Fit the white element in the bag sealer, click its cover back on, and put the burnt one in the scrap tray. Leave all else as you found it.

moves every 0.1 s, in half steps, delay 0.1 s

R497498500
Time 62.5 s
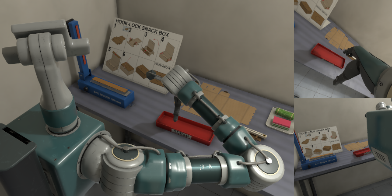C539 R529669436499600499554501584096t515488623i521606624m504606625r487607622l472604602e565646354

B501501505
B502502519
B505504537
R496500501 B507506554
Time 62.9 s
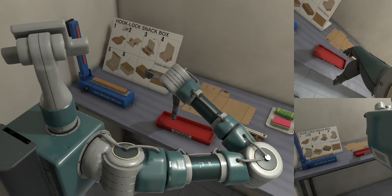C539 R526668440499600500552501586096t515488623i521606624m504606625r487607622l472604602e565646357

B509507564
B509508569
B508507565
B507506556
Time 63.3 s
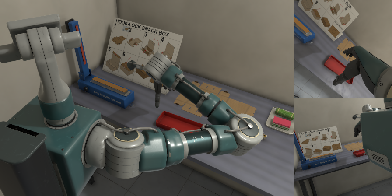C539 R508669459499600499535501594096t515488623i521606624m504606625r487607622l472604602e562646383

B505504541
B503503523
hold
hold
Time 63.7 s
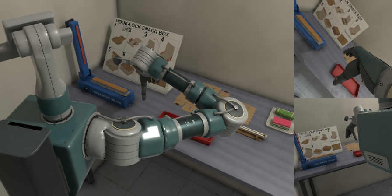C539 R496668468499600499525501597096t515488623i521606624m504606625r487607622l472604602e557646401

hold
hold
hold
hold
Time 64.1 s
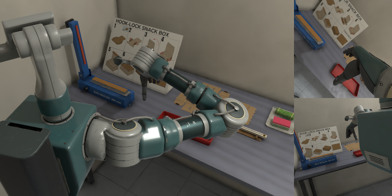C539 R497668468499600499526501597096t515488623i521606624m504606625r487607622l472604602e557646401

hold
hold
R479504519500504500500t500505501i500495501m500494500r500495500l500496502
R460510539501506499500t500511501i500489501m500489500r500489500l500492504
R439516558501510499500t500511501i500488501m500488500r500488500
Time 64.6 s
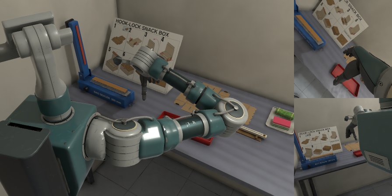C539 R496669469499600499527501596096t515489623i521604625m504605625r487605622l472603603e556646403

R432518565501512499500t500513500i500488500m500488500r500488500l500495503
R428520569501512499500t500512500i500489500m500488500r500488500l501494503
R426520571503512500500t500512500i500489500m500488500r500488500l501492503
R425520572503512500500t500513500i500489500m500488500r500488500l500489502e428504572
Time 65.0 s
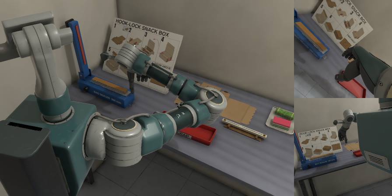C539 R483673482500600499534501594068t515505624i521588626m504589625r488589622l472595607e544649420

R425520572503512500500t500511500i500489500m500488500r500488500l500489501
R426520573503512497500t500510500i500489500m500489500r500489500l500488500
R426520571503512497500t500503500i500494500m500495500r500495500l500489500
R426520571503512500500t500502500i500497500m500497500r500497500l500496500
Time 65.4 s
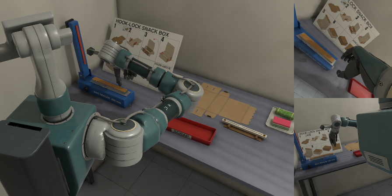C539 R468677498501600501542499591040t515519624i521574626m504574625r488574622l473580609e527650435

R426520571503512500500t500499500i500499500l500497500
R430518569503512500500t500507499i500495499m500497499e409492540
R435518565503512500500t500502500i500499500m500499500e414490531
R444524555503510500500t500506499i500497499m500498499l500499500
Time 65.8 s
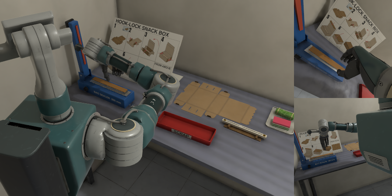C539 R453681513502600501550498587034t515521624i521570625m504570625r488571622l472574609e508650445

R457530542503508500500t500499500i500502500m500501500
R474534524
R487534510503502500500e483504503
R496524501e496500501
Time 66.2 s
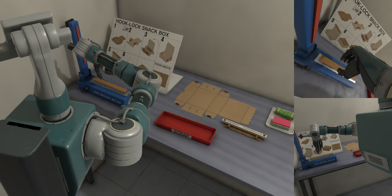C539 R444687522502600502555497584031t515524624i521569625m504570625r488571622l472573609e495650448

hold
R499500499500500500500
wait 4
R500498497
hold
R499498496
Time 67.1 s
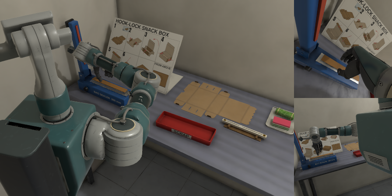C539 R444690522502600503555496584032t515523624i521570625m504570625r488571622l472573609e495650448

hold
hold
hold
R501516499
R503530500
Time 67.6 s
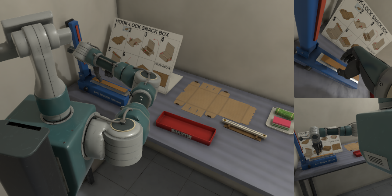C539 R443690522502600503555496584032t515523624i521570625m504570625r488571622l472573609e495650448

R503536500
R501530499
R500526497
R500522497
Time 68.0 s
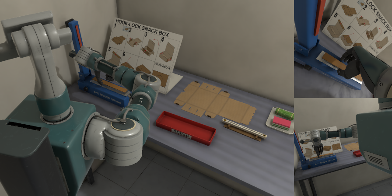C539 R444697522502600503555497584032t515523624i521570625m504570625r488571622l472573609e495653447

R500512497
hold
R499500499
hold
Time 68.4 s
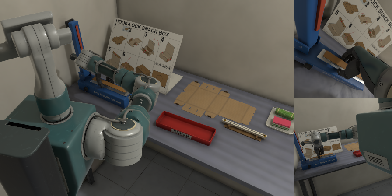C539 R444699522502600503555497584032t515523624i521570625m504570625r488571622l472573609e495655447

Rt500499500i500498500m500498500r500497500l500498500
R499498499i500496500m500496500r500495500l500495500
R499496499r500495500
Ri500496500m500496500r500495500l500495500
R497496497i500496500m500501500r500495500l500495500
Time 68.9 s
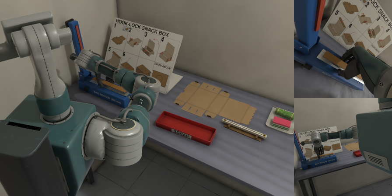C539 R444699522502600503555497584030t515522624i521567625m504568625r488566622l472569609e495655447

Ri500496500r500494500l500495500
Ri501500500m500499500r500499499
Rt502521495i500489497m500493498r500495498
Rt505541483i499479491m500487495r501492497
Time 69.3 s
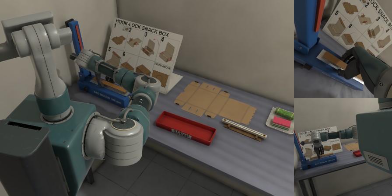C539 R444699522502600503555496584029t515523624i521565626m504568625r487564622l472563609e495655447

Rt507550471i498470486m501485494r501491497
hold
hold
Rt507549470i498468485m500482493l500496500
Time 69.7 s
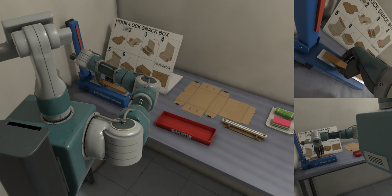C539 R444699522502600503555497584020t516530623i522564625m505564624r487564622l472563609e495655447

R499496499
R499492499
R499486499
R500482497
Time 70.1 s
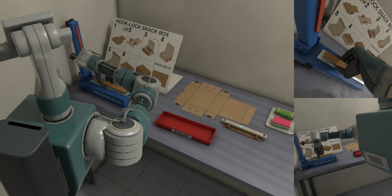C539 R444699522502600503554497584019t515529623i521563625m504564625r487564622l472559609e495655447

R499478496
R499484496
R499486499
R499482499
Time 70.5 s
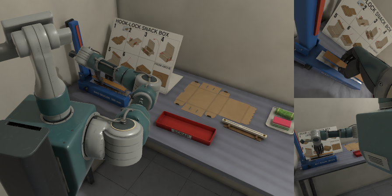C539 R444695522502600503555496584019t517529623i521564625m504563625r488562621l472559609e495653447

R499480499
R499480499e500484503
R499480499
R500482497
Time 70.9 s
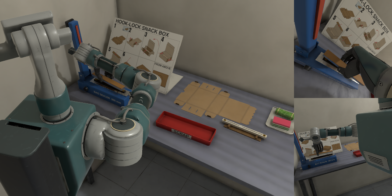C539 R444691522502600503555496584019t518529623i520564626m504562625r488561621l472559609e495651448

R500488497
hold
R499498499t503550469i499467484r500495498
hold
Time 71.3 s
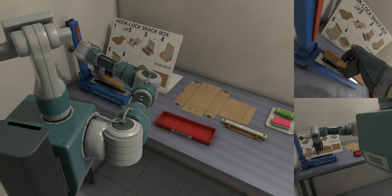C539 R444689522502600503555496584019t518529623i520564626m504562625r488561621l472559609e496650448

R500500494t502548472i499469486m501485493
R514502471t501542479i499473489m501487494r501496499
R529504444t499535484i499477491m501489495r501497499
R544508420t498529489i500480493m501491496r501498500
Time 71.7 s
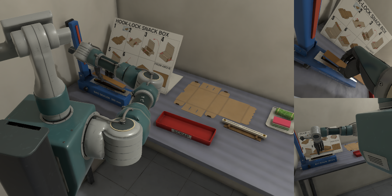C539 R446690519502600503555496584019t517529623i519564626m504563625r487562621l472559609e498650447

R552510406t497526491i501482494e584522468
R555512400t497524492i500484495m500492497e584520462
R556512399t499523492i499487496m500493497r500496499e581520456
R554512402i499489496e576518454
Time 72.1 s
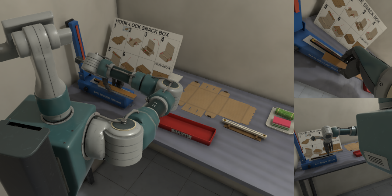C539 R457692500502600504555496584021t513527624i522562626m504563625r488564622l472559609e514655441

R548514407t500522493i499490496
R540528422t500521494
R532546439
R519558463i500490497m501494498
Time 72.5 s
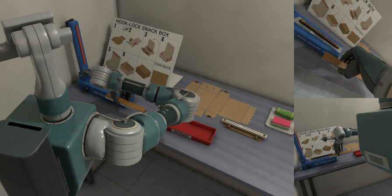C539 R467696482502600503555496584021t513527624i521562625m504563625r487563622l472559609e528659431

R505564483t501521494
R500562494i500491498e505522486
R499556499
R500540500
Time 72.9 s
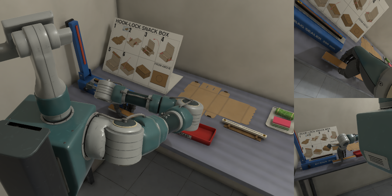C539 R469709479502600503555497584021t514527624i522563626m504563625r487563622l472559609e531665426

R499526499
R497512500
hold
hold
